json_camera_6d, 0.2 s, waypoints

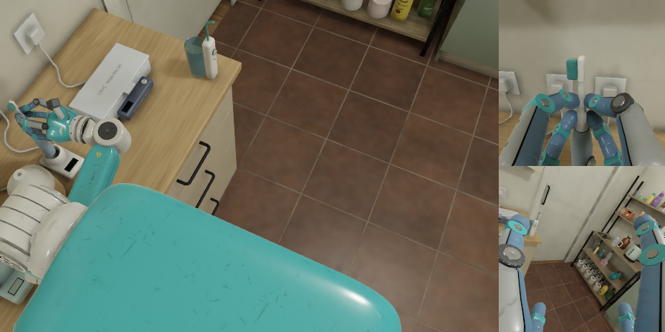R 460 62 712, -43 -77 47, 87 -23 43, 126, tips 0 -73 123, 72 0 123, 0 72 123, -72 0 123. L -505 -113 1078, -97 -23 12, 18 -93 -32, 12, tips 0 11 123, 12 0 122, 0 -14 122, -15 0 123. Camera 1952, 0 -45 -89
{"right": {"position": [0.460, 0.062, 0.712], "rotation": [0.224, -0.595, -0.772, 0.872, -0.231, 0.431], "gripper": 0.126, "thumb": [0.000, -0.073, 0.123], "index": [0.072, 0.000, 0.123], "middle": [0.000, 0.072, 0.123], "ring": [-0.072, 0.000, 0.123]}, "left": {"position": [-0.505, -0.113, 1.078], "rotation": [-0.181, 0.284, -0.942, 0.183, -0.931, -0.316], "gripper": 0.012, "thumb": [0.000, 0.011, 0.123], "index": [0.012, 0.000, 0.122], "middle": [0.000, -0.014, 0.122], "ring": [-0.015, 0.000, 0.123]}}

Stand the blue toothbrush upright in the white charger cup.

{"right": {"position": [0.460, 0.062, 0.712], "rotation": [0.224, -0.595, -0.772, 0.872, -0.231, 0.431], "gripper": 0.126, "thumb": [0.000, -0.073, 0.123], "index": [0.072, 0.000, 0.123], "middle": [0.000, 0.072, 0.123], "ring": [-0.072, 0.000, 0.123]}, "left": {"position": [-0.504, -0.112, 1.082], "rotation": [-0.181, 0.284, -0.942, 0.184, -0.931, -0.316], "gripper": 0.000, "thumb": [0.000, 0.005, 0.120], "index": [0.004, 0.004, 0.118], "middle": [0.000, -0.004, 0.117], "ring": [-0.004, 0.004, 0.118]}}
